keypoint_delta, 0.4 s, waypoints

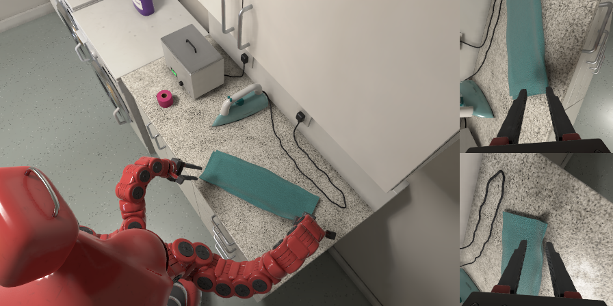R 272 1199 361, 13 91 40, -40 42 -82, 34. L -127 1208 558, 61 75 24, -38 55 -75, 34. Camera 1290, 0 88 47, 100 0 0

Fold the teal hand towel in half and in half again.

R486488523504505491489500497 L493475542471516496484521492
